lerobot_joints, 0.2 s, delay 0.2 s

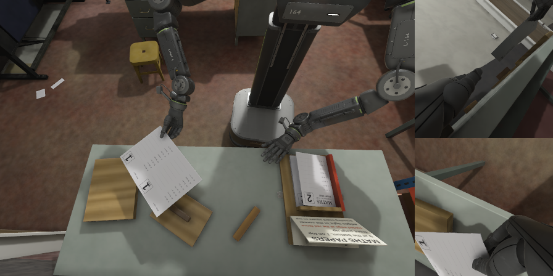R joints 21 74 -56 101 0 -37 -91, 528 -463 830, 97 -25 1, 0 -2 -100, 0, tips 13 34 104, 17 44 106, 4 44 104, -11 41 103, -23 40 91. L joints 51 16 -121 73 115 53 -39, 492 -48 700, 56 -43 -71, -56 43 -71, 25, tips 47 -87 63, 22 -121 81, 3 -127 88, -15 -122 82, -33 -103 71. Torso joints 713. Base. Camera 795 -216 1484, -40 -11 -91, -18 98 -4
{"right_j1.pos": 21.5, "right_j2.pos": 73.6, "right_j3.pos": -56.1, "right_j4.pos": 101.0, "right_j5.pos": -0.3, "right_j6.pos": -37.0, "right_j7.pos": -91.0, "right_grip.pos": 0, "right_thumb_x.pos": 13.1, "right_thumb_y.pos": 34.2, "right_thumb_z.pos": 104.1, "right_index_x.pos": 17.4, "right_index_y.pos": 43.8, "right_index_z.pos": 105.8, "right_middle_x.pos": 3.7, "right_middle_y.pos": 43.5, "right_middle_z.pos": 104.4, "right_ring_x.pos": -10.8, "right_ring_y.pos": 40.5, "right_ring_z.pos": 102.7, "right_little_x.pos": -23.2, "right_little_y.pos": 40.0, "right_little_z.pos": 91.4, "left_j1.pos": 51.3, "left_j2.pos": 16.4, "left_j3.pos": -120.6, "left_j4.pos": 73.2, "left_j5.pos": 115.2, "left_j6.pos": 53.1, "left_j7.pos": -39.1, "left_grip.pos": 31, "left_thumb_x.pos": 46.6, "left_thumb_y.pos": -86.8, "left_thumb_z.pos": 62.9, "left_index_x.pos": 22.4, "left_index_y.pos": -121.2, "left_index_z.pos": 80.9, "left_middle_x.pos": 3.3, "left_middle_y.pos": -127.4, "left_middle_z.pos": 87.8, "left_ring_x.pos": -14.7, "left_ring_y.pos": -121.7, "left_ring_z.pos": 81.7, "left_little_x.pos": -33.1, "left_little_y.pos": -103.1, "left_little_z.pos": 71.1, "t1.pos": 713.5, "forward.pos": 0.0, "left.pos": 0.0, "turn_left.pos": 0.0}

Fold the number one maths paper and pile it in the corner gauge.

{"right_j1.pos": 20.6, "right_j2.pos": 73.5, "right_j3.pos": -59.0, "right_j4.pos": 109.8, "right_j5.pos": -5.4, "right_j6.pos": -32.0, "right_j7.pos": -97.5, "right_grip.pos": 1, "right_thumb_x.pos": 13.8, "right_thumb_y.pos": 45.3, "right_thumb_z.pos": 100.1, "right_index_x.pos": 16.6, "right_index_y.pos": 36.0, "right_index_z.pos": 102.7, "right_middle_x.pos": 3.7, "right_middle_y.pos": 43.4, "right_middle_z.pos": 104.5, "right_ring_x.pos": -10.7, "right_ring_y.pos": 39.2, "right_ring_z.pos": 101.6, "right_little_x.pos": -22.9, "right_little_y.pos": 40.4, "right_little_z.pos": 91.3, "left_j1.pos": 51.3, "left_j2.pos": 16.4, "left_j3.pos": -120.6, "left_j4.pos": 73.2, "left_j5.pos": 115.2, "left_j6.pos": 53.1, "left_j7.pos": -39.1, "left_grip.pos": 31, "left_thumb_x.pos": 47.2, "left_thumb_y.pos": -86.5, "left_thumb_z.pos": 63.1, "left_index_x.pos": 22.3, "left_index_y.pos": -121.0, "left_index_z.pos": 81.6, "left_middle_x.pos": 3.2, "left_middle_y.pos": -129.4, "left_middle_z.pos": 85.0, "left_ring_x.pos": -15.2, "left_ring_y.pos": -121.3, "left_ring_z.pos": 82.1, "left_little_x.pos": -33.0, "left_little_y.pos": -102.7, "left_little_z.pos": 71.5, "t1.pos": 713.5, "forward.pos": 0.0, "left.pos": 0.1, "turn_left.pos": 0.0}
